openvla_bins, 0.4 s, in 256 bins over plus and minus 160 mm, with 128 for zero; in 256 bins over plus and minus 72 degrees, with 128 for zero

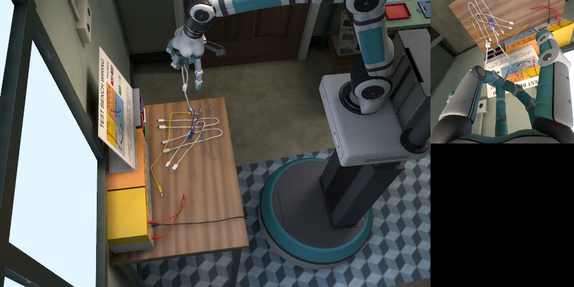R -106 -251 1325, -29 45 84, -91 15 -40, 0, tips 0 -7 134, 89 -29 145, 5 4 134, -6 3 134, -100 -32 140. Base. Camera 2360, 0 -50 -87

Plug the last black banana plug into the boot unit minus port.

125 128 167 128 131 126 2 128 128 128 128 128 128 128 128 128 128 128 128 128 128 128 128 128 128
